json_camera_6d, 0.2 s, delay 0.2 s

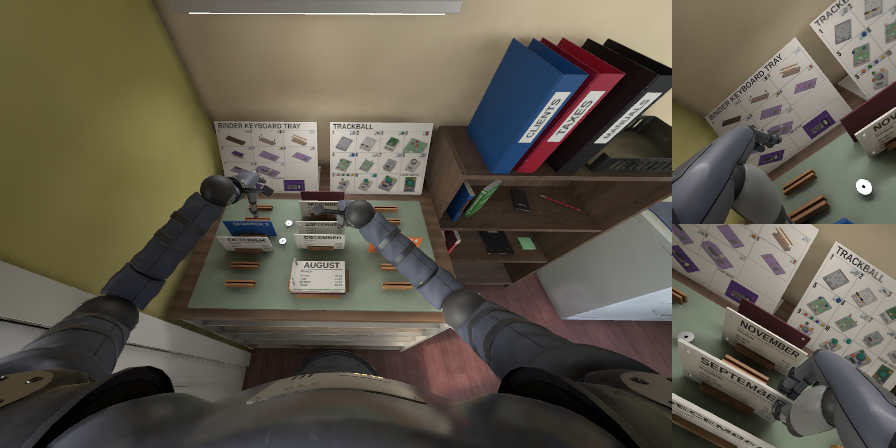R 13 0 769, -17 57 80, 1 -81 58, 0, tips 15 39 124, 21 54 125, 4 53 125, -13 49 122, -27 51 109. L -249 -87 728, 0 42 91, -1 91 -42, 96, tips 15 19 119, 21 -111 122, 4 -113 121, -13 -114 118, -28 -111 97. Base. Head 0 54. Camera 716, 0 -58 -81
{"right": {"position": [0.013, 0.000, 0.769], "rotation": [-0.985, -0.110, -0.130, 0.014, -0.815, 0.580], "gripper": 0.000, "thumb": [0.015, 0.039, 0.124], "index": [0.021, 0.054, 0.125], "middle": [0.004, 0.053, 0.125], "ring": [-0.013, 0.049, 0.122], "little": [-0.027, 0.051, 0.109]}, "left": {"position": [-0.249, -0.087, 0.728], "rotation": [1.000, 0.008, -0.005, -0.009, 0.908, -0.419], "gripper": 0.096, "thumb": [0.015, 0.019, 0.119], "index": [0.021, -0.111, 0.122], "middle": [0.004, -0.113, 0.121], "ring": [-0.013, -0.114, 0.118], "little": [-0.028, -0.111, 0.097]}, "base": [0.000, 0.000, 0.000], "head": [0.001, 0.949]}

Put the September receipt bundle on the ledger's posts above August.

{"right": {"position": [0.016, -0.048, 0.705], "rotation": [-0.984, -0.118, -0.133, 0.015, -0.800, 0.600], "gripper": 0.000, "thumb": [0.016, 0.050, 0.119], "index": [0.020, 0.045, 0.122], "middle": [0.005, 0.047, 0.123], "ring": [-0.013, 0.048, 0.122], "little": [-0.027, 0.050, 0.109]}, "left": {"position": [-0.194, -0.074, 0.699], "rotation": [1.000, 0.008, -0.004, -0.009, 0.976, -0.219], "gripper": 0.096, "thumb": [0.015, 0.019, 0.120], "index": [0.021, -0.115, 0.120], "middle": [0.004, -0.113, 0.121], "ring": [-0.013, -0.114, 0.117], "little": [-0.028, -0.111, 0.097]}, "base": [0.000, 0.000, 0.000], "head": [0.002, 0.949]}
